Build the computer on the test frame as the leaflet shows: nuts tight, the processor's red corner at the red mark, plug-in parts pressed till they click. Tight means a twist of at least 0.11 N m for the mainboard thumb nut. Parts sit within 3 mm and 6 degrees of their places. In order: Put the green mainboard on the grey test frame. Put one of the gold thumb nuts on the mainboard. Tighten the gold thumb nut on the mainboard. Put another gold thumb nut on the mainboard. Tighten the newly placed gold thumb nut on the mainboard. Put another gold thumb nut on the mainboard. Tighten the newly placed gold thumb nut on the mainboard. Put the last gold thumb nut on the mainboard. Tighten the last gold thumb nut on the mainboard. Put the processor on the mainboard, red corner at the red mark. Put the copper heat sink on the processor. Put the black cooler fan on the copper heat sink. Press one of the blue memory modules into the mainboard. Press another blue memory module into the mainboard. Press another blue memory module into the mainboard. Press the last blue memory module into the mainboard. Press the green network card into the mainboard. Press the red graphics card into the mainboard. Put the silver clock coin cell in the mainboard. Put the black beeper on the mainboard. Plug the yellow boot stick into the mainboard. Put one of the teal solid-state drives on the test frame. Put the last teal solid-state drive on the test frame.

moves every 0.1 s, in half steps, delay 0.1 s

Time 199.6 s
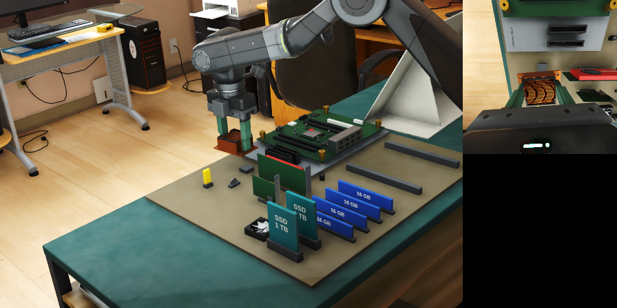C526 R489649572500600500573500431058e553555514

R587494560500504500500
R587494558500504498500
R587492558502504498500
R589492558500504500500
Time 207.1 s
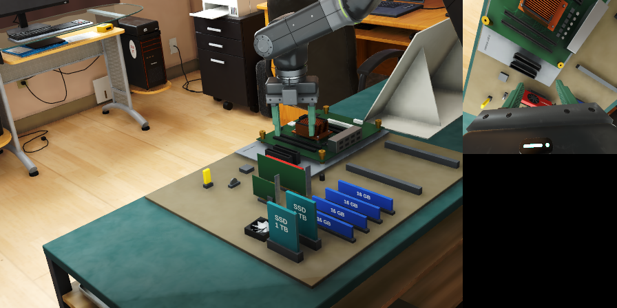C526 R520644565500600500598500481066e573535509

R475498423500464500500
R474498425500464500500
R473498422498462500500
R473498422498462500500
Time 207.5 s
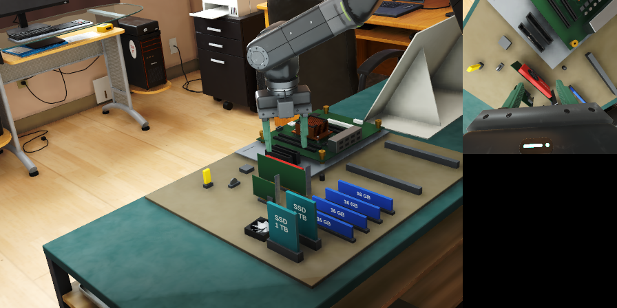C526 R514643548500600501600500509066e572532500

R475498423500464502500
R473498424500464502500
R473498422500464500500
R473498422500464500500
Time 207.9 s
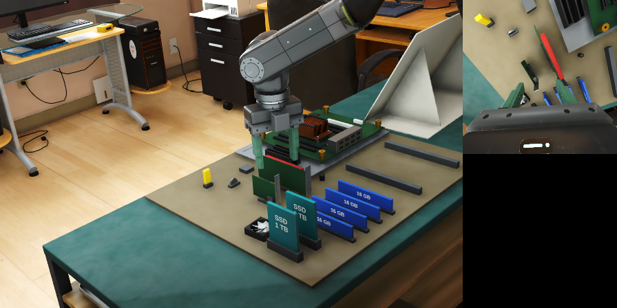C526 R508643531500600500593500537066e571530491

R474498425498464500500
R476498427498464500500
R479500433500464500500
R482502442500468502500
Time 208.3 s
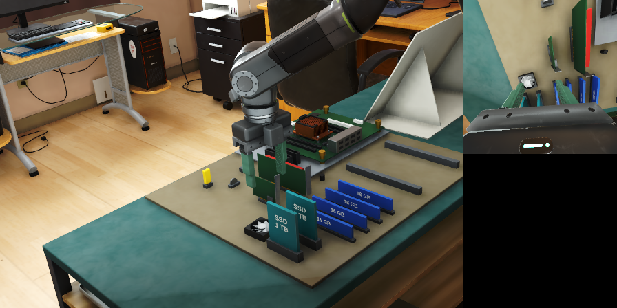C526 R502643515500600500579500561066e569529483

R485514455498476502500
R490530464498486500500
R494554479500494500500
R498570489
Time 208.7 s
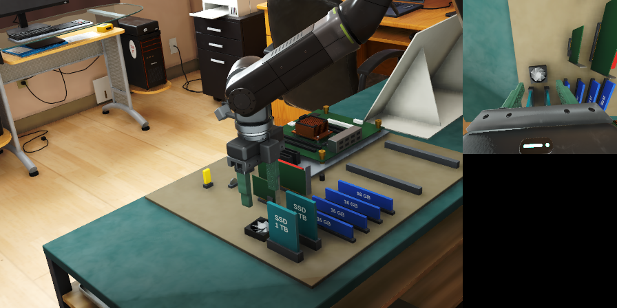C526 R498649505500600500569500573066e566531479

R502560498
R504538501
R504516501
hold
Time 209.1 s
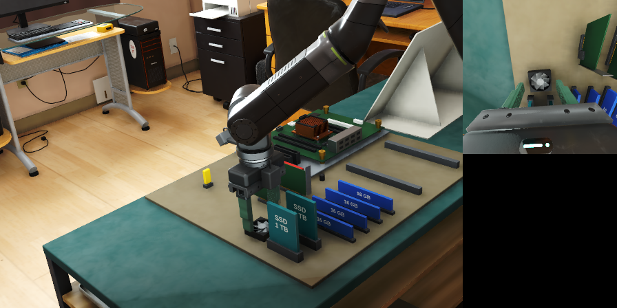C526 R498660505500600500568500573066e559536479

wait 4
R504498501
hold
hold
hold
R504504501
R504512501
R502516500
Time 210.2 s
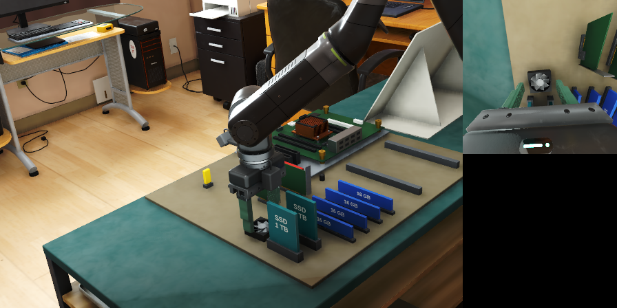C526 R498661505500600500568500573066e559536479

R502514500
R502508500
R502504500
hold
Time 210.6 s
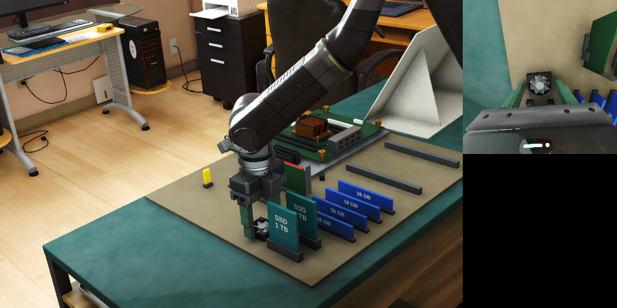C526 R498664505500600500568500573066e557538480

hold
R504498501500500500460
R504498501500500500460
R502498500500500500460
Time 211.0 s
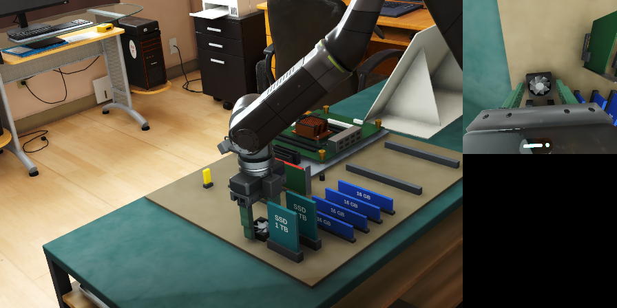C526 R498664505500600500568500573066e556538480

hold
R504500499500500500460
R504498499500500500490
R504498499500500500490
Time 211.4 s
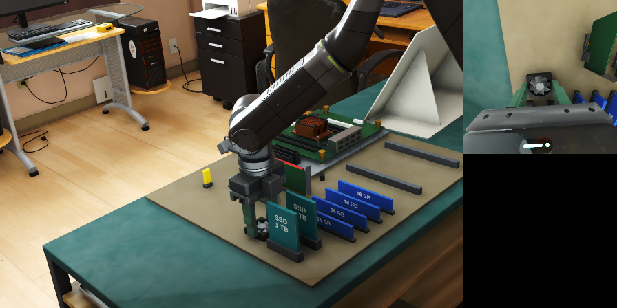C526 R498664505500600500568500573049e556538480

R502498500500500500490
hold
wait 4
R502486500
R502468500
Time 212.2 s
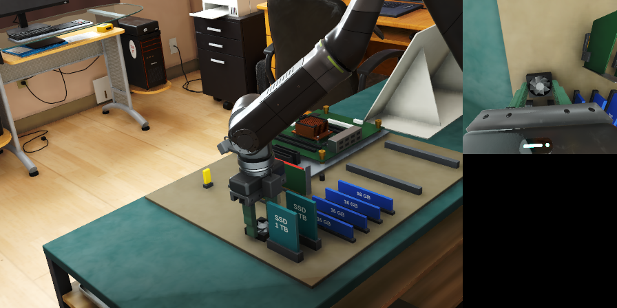C526 R498664505501600500568500573049e556538480

R504442501
R504422501
R507416509
R510422522
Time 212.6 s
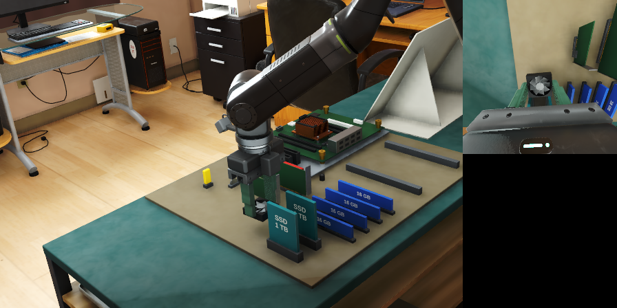C526 R498651505500600500568500573049e563533479

R520446550
R531472576500502500500
R539490594
R540496600500502500500
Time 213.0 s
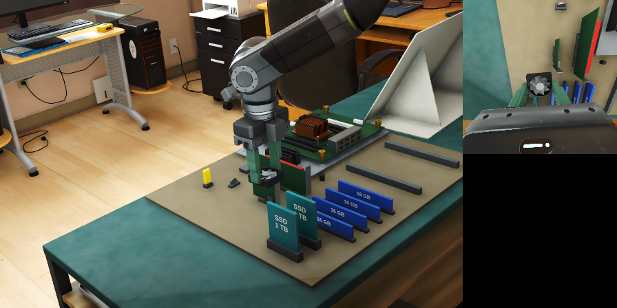C526 R503641518500600500569500572049e570529483

R539498602
R541496603502504500500
R541496601
R541498601
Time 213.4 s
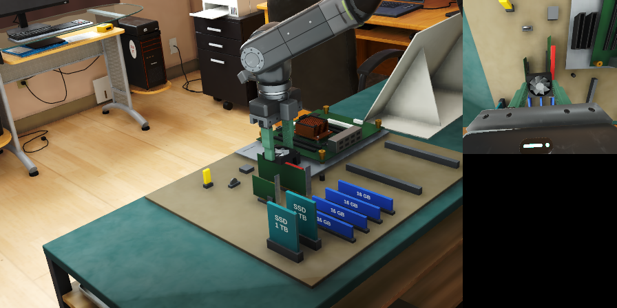C526 R512641541500600500571500571049e572529493

R539498602500502500500
R539498602500504500500
R541498601
R541498601502502500500
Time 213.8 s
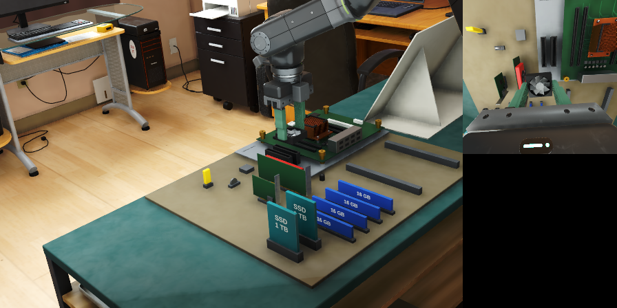C526 R520640564500600499572501570049e574533505

R540496600502502500500
R540496600502502500500
R540498600500504500500
R538500598
